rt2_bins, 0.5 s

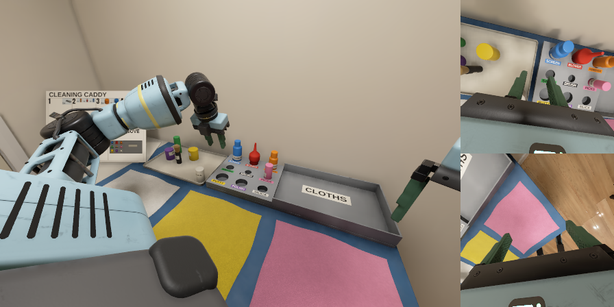R 498 19 203, 0 0 -100, 0 -100 0, 110. L 472 563 126, 31 17 -93, 48 -88 1, 41. Base. Head 55 30. Camera 190 74 407, 50 71 -50, 82 -57 0

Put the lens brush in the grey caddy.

0 128 128 128 128 128 128 0 85 191 129 136 115 128 160 128 128 128 128 128
